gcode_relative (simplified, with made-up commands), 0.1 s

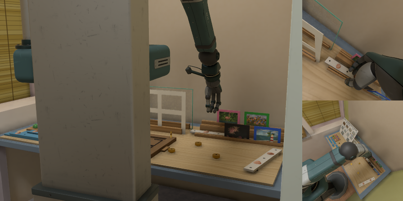R 672 -92 936, -20 8 -98, 95 -23 -22, 22, tips 15 29 124, 21 65 125, 4 65 125. Base. Camera -751 -404 1259, 91 37 -19, 37 -93 -1

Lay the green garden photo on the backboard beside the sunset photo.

G91 G1 X13.1 Y-26.7 Z3.0 A-1.5 B-1.4 C-0.3 S21.8
